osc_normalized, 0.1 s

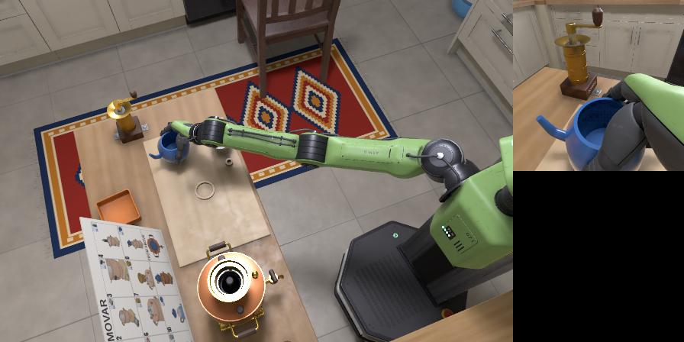R 667 -652 75, 57 -1 -82, -1 -100 0, 96, tips 13 -12 123, 22 104 125, 4 102 125, -13 100 121. Camera 698 83 1249, -18 -41 -89, -90 43 -1

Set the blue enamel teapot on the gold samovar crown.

[0.000, 0.000, 0.000, 0.000, 0.000, 0.000, -0.76, 0.007, 0.000, 0.000, 0.000, 0.000, 0.000, 0.000, 0.000, 0.000, 0.000, 0.000, 0.000]
